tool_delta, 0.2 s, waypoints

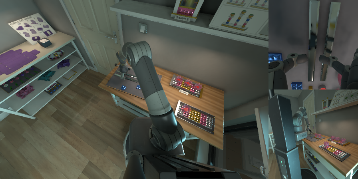R -97 774 663, 2 100 5, 38 -5 92, 30, tips 0 -28 158, 30 122 159, 0 25 160, -30 120 161. Camera 825, 0 85 53, 100 0 0

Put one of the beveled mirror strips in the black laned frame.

R499499522500500500499t500500499i500504496m500500500r500503497
